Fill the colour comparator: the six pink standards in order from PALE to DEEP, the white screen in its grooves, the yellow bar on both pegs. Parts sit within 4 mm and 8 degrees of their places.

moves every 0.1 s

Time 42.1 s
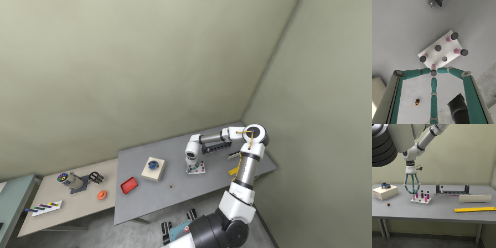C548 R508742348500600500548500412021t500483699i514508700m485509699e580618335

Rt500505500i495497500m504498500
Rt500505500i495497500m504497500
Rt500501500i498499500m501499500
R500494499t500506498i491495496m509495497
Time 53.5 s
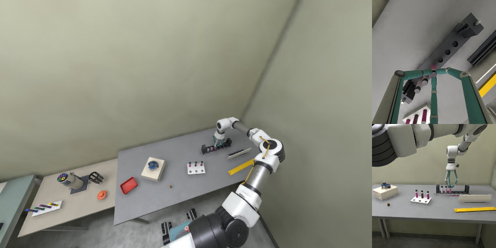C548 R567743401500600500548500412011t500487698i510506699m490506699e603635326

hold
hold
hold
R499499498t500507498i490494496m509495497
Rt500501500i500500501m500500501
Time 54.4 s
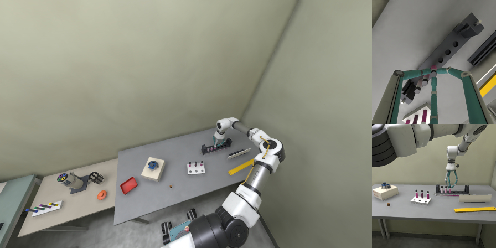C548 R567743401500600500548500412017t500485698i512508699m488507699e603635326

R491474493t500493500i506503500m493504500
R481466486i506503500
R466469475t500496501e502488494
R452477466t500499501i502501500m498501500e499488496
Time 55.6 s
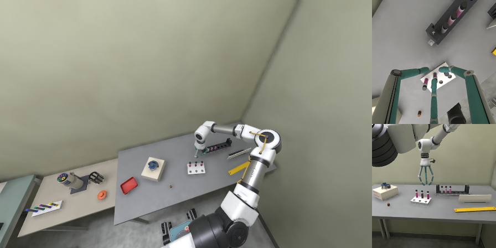C548 R522731371501600501548500412031t500478700i519511699m481511700e592620329

R443506459
R451513464
R467518475
R482518486
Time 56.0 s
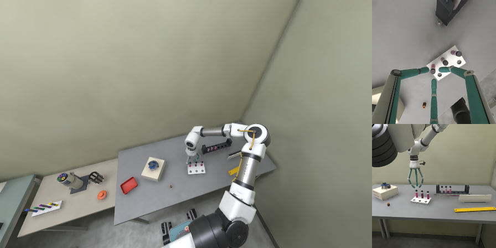C548 R509734361501600501548500412031t500478700i519511699m481511700e580616334

R493513494
hold
R500502499
hold
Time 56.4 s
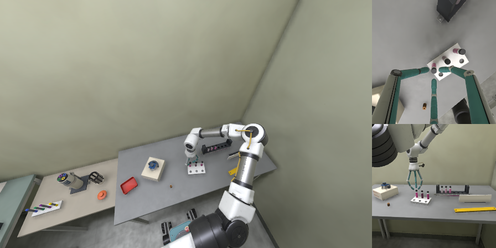C548 R507737360500600500548500412031t500478699i519511699m481511700e578617336

hold
hold
R499506499t500503500i498499500m503498500
R499512499t500505500i496498500m505497500
R500515499t500505500
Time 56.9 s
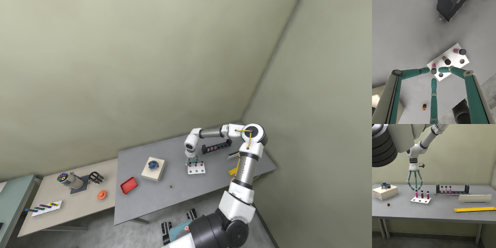C548 R507739360500600500548500412026t500481699i517510699m483510700e578618336

R500513499t500505500i497498500m505497500
Rt500505500i497498500m505497500
Rt500505500i497498500
Rt500505500i497498500m505497500
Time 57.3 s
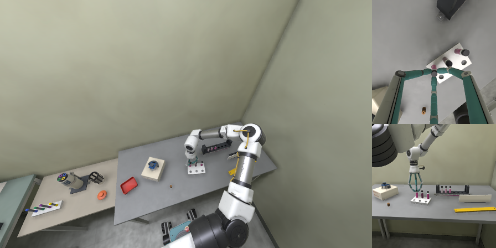C548 R507742360500600500548500412015t500487700i513508699m489507700e577619337

Rt500501500i500500501m501499500
R499494499t500506497i492496497m509495496
R499487499t500512495i484491493m516490492
R499474499t500517493i479488490m521488490
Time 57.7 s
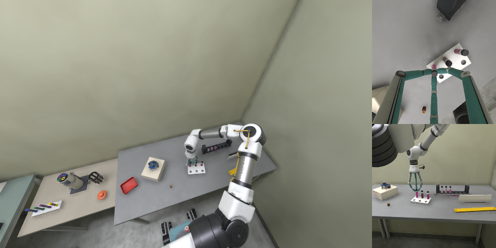C548 R507741360500600500548500412012t500488699i512507699m490506699e577619337

R500462499t500516494i480488491
R504448501e522487483
R510441505t500515495
R524446514
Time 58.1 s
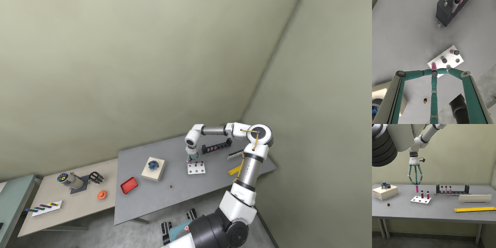C548 R509728361500600501548500412011t500489698i512507699m491506699e582614332

R538459523
R551475531
R558487536
R561494538e536522484
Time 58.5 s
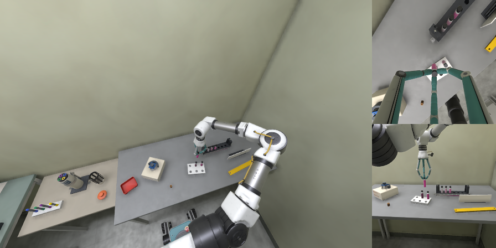C548 R522718370500600500548500412011t500489699i512507699m491506699e594615325

R561497538e532523486
R561498538e528523488
R561498538
R562498538
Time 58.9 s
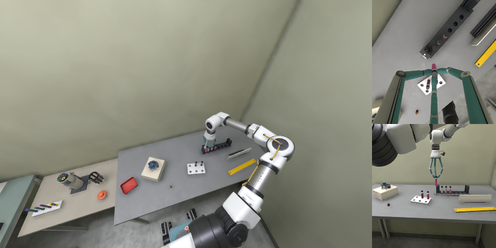C548 R544717384499600500548500412011t500489699i512507699m491506699e603622321

R562498538
R562497538
R561499537
R557508535
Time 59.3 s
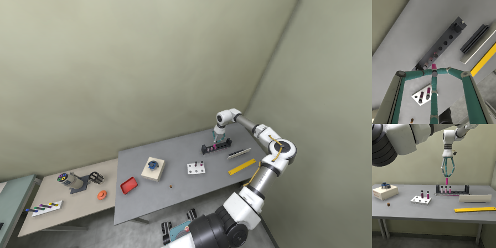C548 R563717396499600500548500412011t500489699i512507699m491506699e606626319

R552520532e500519508
R538534523e498521511
R523542514e497522512
R511539506
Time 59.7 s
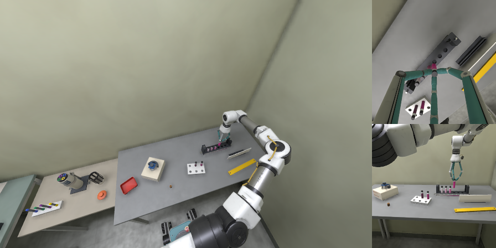C548 R574726403500600499548500412011t500489699i512507699m491506699e606631322

R504530501
R500517499
hold
hold
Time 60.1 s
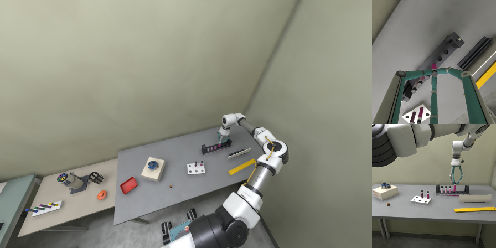C548 R576734404500600500548500412011t500489699i512507699m491506699e605634323

R499499498
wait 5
R499497498
hold
hold
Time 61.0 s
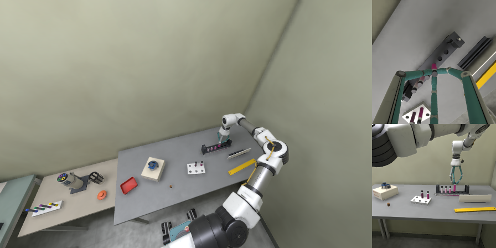C548 R575734404500600500548500412011t500489699i512507699m491506699e605634323

Rt500514495i480487491m519488491
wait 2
R499500496
R498503495
R498507495
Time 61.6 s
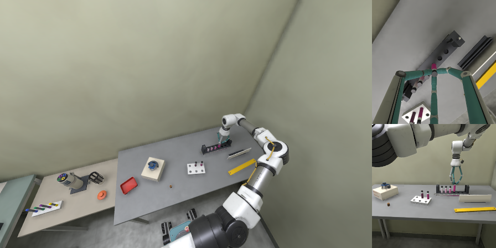C548 R575735403500600500548500412011t500489699i512507699m491506699e606634323

R499510496
R499513498
R499515500
R499515501
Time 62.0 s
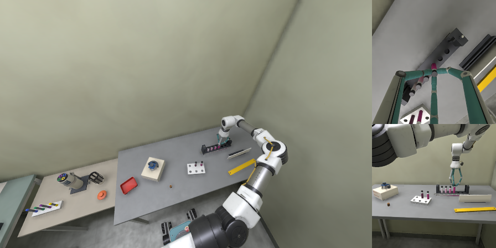C548 R575739403500600500548500412011t500489699i512507699m491506699e605635324

R499512501
R499507500
R499503499
hold
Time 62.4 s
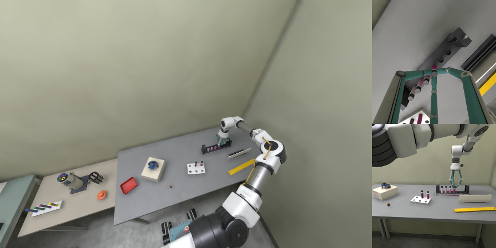C548 R575742404500600500548500412011t500489699i512507699m491506699e604636325

hold
hold
Rt500511497i484490493m514491494
R499499498t500504499i495497498m505497498
Rt500499500i501500500m499500500
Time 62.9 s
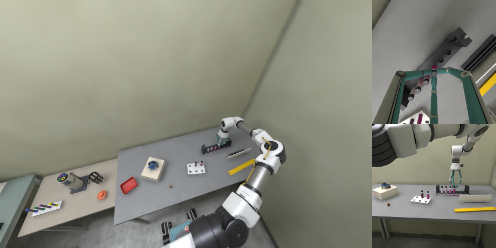C548 R575742404500600500548500412013t500488699i513507699m490506699e604636325

Ri501501500m499501500
R500493498t500498500i501501500m499501500
R498486497t500498500i502501500m498501500
R492478490t500494500i505502500m494503500
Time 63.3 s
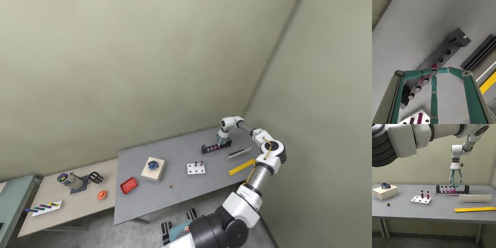C548 R575740403500600500548500412018t500485699i515509699m488507699e605636324

R482473481t500493500i506503500m493504500
R469476469t500494500i503502500m494503500e510493488
R458483458i501501500
R451490452
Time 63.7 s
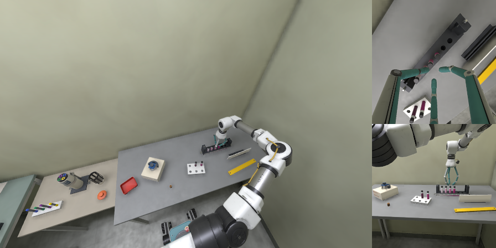C548 R567734396500600501548501412031t500478699i519511699m481511699e607633321

R448494448
R447496447
R446497447
R447497447e494491502
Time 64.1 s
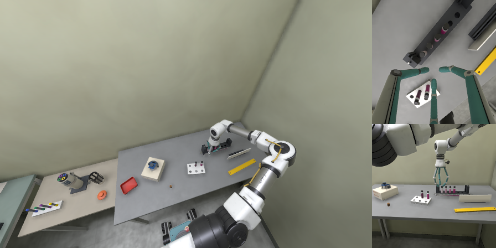C548 R551733381501600501548501412031t500478699i519511699m481511699e608629319

R447498448e491491505
R451501451
R457505457t500499500
R470510469
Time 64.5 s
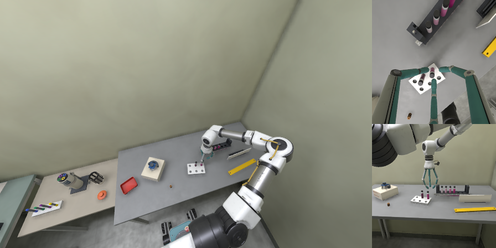C548 R534734364501600501548500412032t500478699i519511699m481511699e604625321

R483513482
R493511492
hold
hold
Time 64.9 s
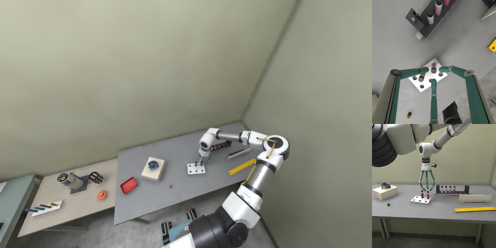C548 R532737362500600500548500412032t500477699i519511699m481511699e601624323

hold
R500499499
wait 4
R499499499
hold
hold
R499506499t500504500i496498500m504498500
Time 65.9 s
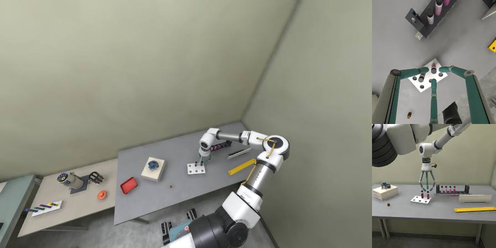C548 R532738362500600500548500412032t500477699i519511699m481511699e601625324

R500512499
R500515500t500504500m504498500
R499513500t500504500i496498500m504498500
Rt500504500m504498500
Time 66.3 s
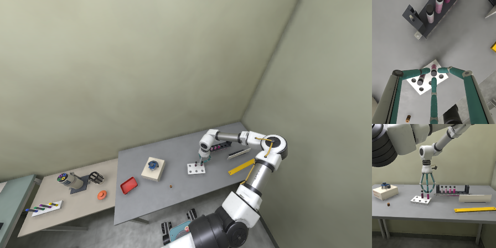C548 R532742362500600500548500412021t500482699i515509699m486509699e600626325

R499503498t500504500i496498500m504498500
Rt500504500i497498500m504497500
R500498498t500504500i496498500m504497500
R499493499t500502500i497498499m503498499
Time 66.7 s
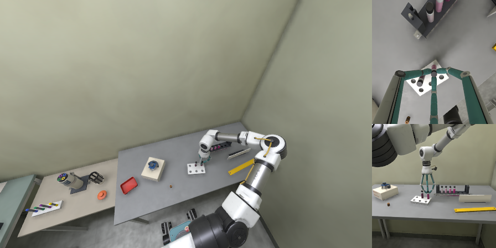C548 R532743362500600500548500412015t500486699i512507700m489507700e600626325

R500487499t500508497i489493495m511494495
R501475501t500514494i482489491m519489491
R506465504t500516493i480489491m520488490
R518461515t500515494e521503482
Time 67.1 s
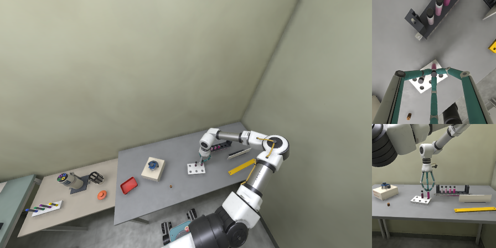C548 R532737363500600500548500412011t500488698i511506699m490506699e602624323

R532463526t500514495
R544470536
R551475542m520489491
R553479545
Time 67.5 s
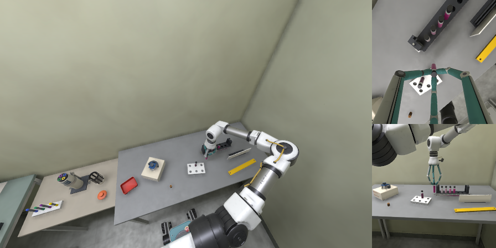C548 R542728371500600500548500412011t500488698i511506699m490506699e609627317

R554480545
R554481545
R554482545e502508501
R554482545
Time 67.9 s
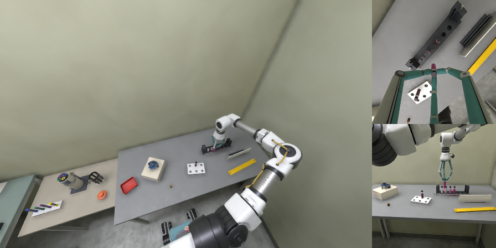C548 R561721387499600500548500412011t500488698i511506699m490506699e611629315

R554486545
R553497543
R548512540
R537530530
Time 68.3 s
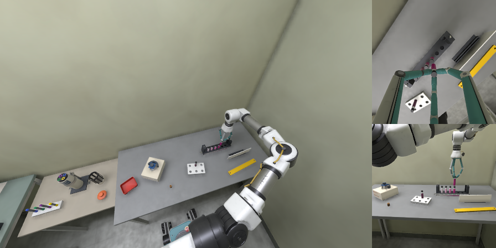C548 R578720401499600499548500412011t500488698i511506699m490506699e609630319

R524541519
R512539509
R504530502
R501516499
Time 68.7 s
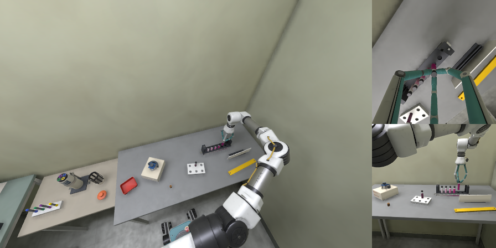C548 R584731406500600500548500412011t500488698i511506699m490506699e606634322

R499507498
hold
hold
hold
R499501497
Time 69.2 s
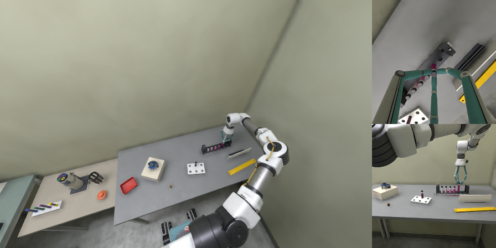C548 R584734407500600500548500412011t500488698i511506699m490506699e606635323

R499505496
R500509495
R500512496
R500514497
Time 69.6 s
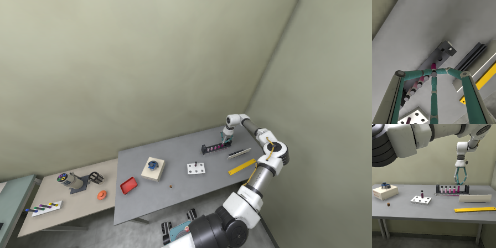C548 R584737406500600500548500412011t500488698i511506699m490506699e606636323

R499515499
R498514500
R498512500
Ri480490492m520488491
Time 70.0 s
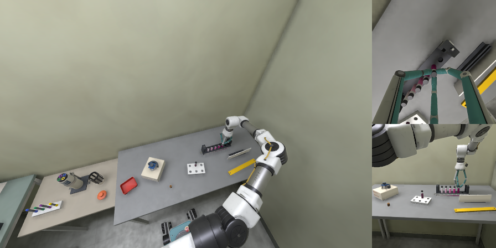C548 R584742406500600500548500412011t500488698i511506699m490506699e605637324

hold
R499500498
hold
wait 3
R500498497
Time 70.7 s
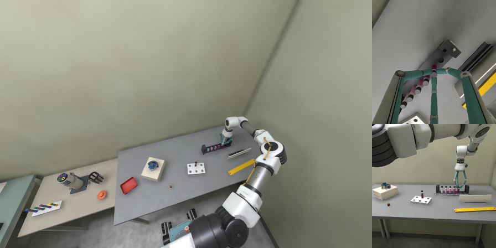C548 R584743406500600500548500412011t500488698i510507699m490506699e605637324

hold
hold
hold
hold
R499499498t500506498i490495496m510494496
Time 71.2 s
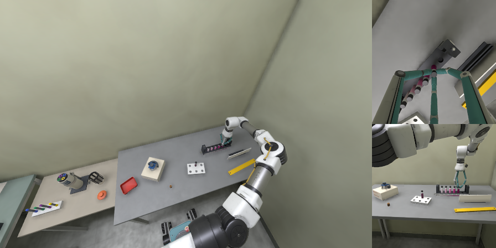C548 R584743406500600500548500412011t500488698i510507699m490506699e605637324

Rt500500501i500500501m500500501
R499500498t500499500i501500500m499500500
R499499498t500499500i501501500m499501500
R499495498t500498499i501501499m499501499e501504500
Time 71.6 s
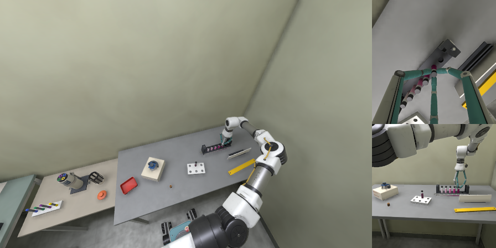C548 R584743406500600500548500412015t500486699i512507699m488507700e605637324

R498488498t500498500i502501500m498501500e502503499
R492479493t500493500i506503500m493504500
R483473487500501500500
R468475476500503500500t500495501i505502500
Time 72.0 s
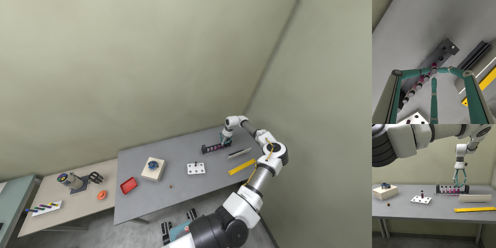C548 R582739405500600500547500412028t500480699i517510699m482511699e607637322

R455482467500504500500
R447489461500505500500
R443493458499506500500
R442495458499507500500e498491499
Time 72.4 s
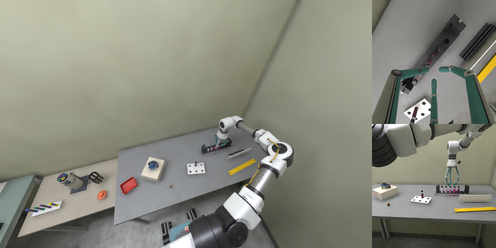C548 R567734395500600501543500410032t500478700i519511699m481511699e608632320

R441496458499507500500
R442497457500508500500
R442497457500507501500
R442497457500507501500
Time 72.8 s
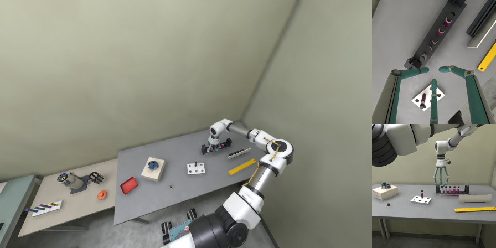C548 R549734382501600500535500407032t500478700i519511699m481511699e605628321

R442497458500507501500
R442497458499507500500e478485513
R442498458499506500500
R447502461499505501500
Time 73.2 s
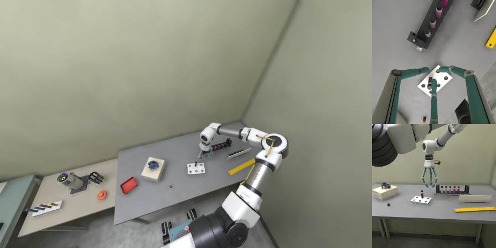C548 R533733371501600501529500404032t500478700i519511699m481511699e598622325

R454506466500504501500
R469511476
R483512486
R494510494
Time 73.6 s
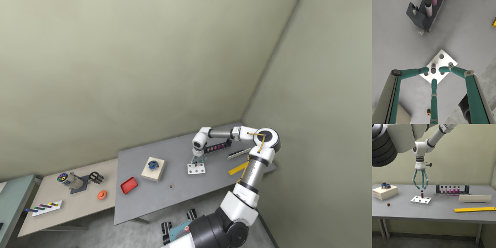C548 R520735361500600501525500403032t500478700i519511699m481511699e590618330

hold
hold
hold
hold
hold
